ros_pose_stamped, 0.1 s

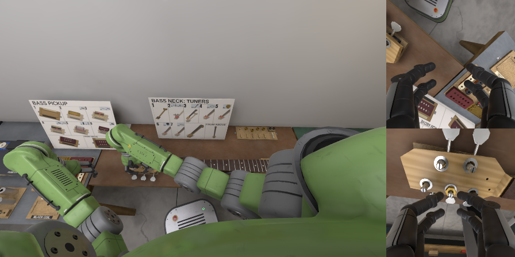R 377 180 80, -21 2 -98, -11 -99 0, 23, tips 18 -19 147, 18 20 146, -18 20 146, -18 -20 146. L 386 412 134, 0 0 -100, -39 92 0, 55, tips 19 36 147, 18 -36 147, -18 -36 147, -18 35 147. Base. Head -16 57. Camera 100 -17 786, 52 -15 -84, -28 -96 0
right_pose: {position: {x: 0.3768, y: 0.1803, z: 0.0798}, orientation: {x: -0.993, y: 0.053, z: 0.105, w: 0.005}}
right_gripper: {position: 0.0229}
right_thumb: {thumb_x: 0.0180, thumb_y: -0.0193, thumb_z: 0.1466}
right_index: {index_x: 0.0184, index_y: 0.0197, index_z: 0.1464}
right_middle: {middle_x: -0.0184, middle_y: 0.0195, middle_z: 0.1463}
right_ring: {ring_x: -0.0184, ring_y: -0.0197, ring_z: 0.1460}
left_pose: {position: {x: 0.3859, y: 0.4117, z: 0.1342}, orientation: {x: 0.199, y: -0.980, z: 0.002, w: 0.001}}
left_gripper: {position: 0.0553}
left_thumb: {thumb_x: 0.0185, thumb_y: 0.0357, thumb_z: 0.1470}
left_index: {index_x: 0.0184, index_y: -0.0356, index_z: 0.1467}
left_middle: {middle_x: -0.0184, middle_y: -0.0358, middle_z: 0.1468}
left_ring: {ring_x: -0.0184, ring_y: 0.0353, ring_z: 0.1469}
base: {forward: 0.0000, left: 0.0000, turn_left: 0.000}
head: {pan: -0.279, tilt: 0.995}

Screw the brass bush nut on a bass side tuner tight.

right_pose: {position: {x: 0.3780, y: 0.1729, z: 0.0800}, orientation: {x: -0.977, y: -0.185, z: 0.103, w: -0.021}}
right_gripper: {position: 0.0227}
right_thumb: {thumb_x: 0.0180, thumb_y: -0.0201, thumb_z: 0.1466}
right_index: {index_x: 0.0184, index_y: 0.0192, index_z: 0.1463}
right_middle: {middle_x: -0.0184, middle_y: 0.0196, middle_z: 0.1463}
right_ring: {ring_x: -0.0184, ring_y: -0.0198, ring_z: 0.1460}
left_pose: {position: {x: 0.3858, y: 0.4116, z: 0.1342}, orientation: {x: 0.199, y: -0.980, z: 0.002, w: 0.001}}
left_gripper: {position: 0.0551}
left_index: {index_x: 0.0184, index_y: -0.0352, index_z: 0.1463}
left_middle: {middle_x: -0.0184, middle_y: -0.0358, middle_z: 0.1469}
left_ring: {ring_x: -0.0184, ring_y: 0.0352, ring_z: 0.1470}
base: {forward: 0.0001, left: 0.0000, turn_left: 0.000}
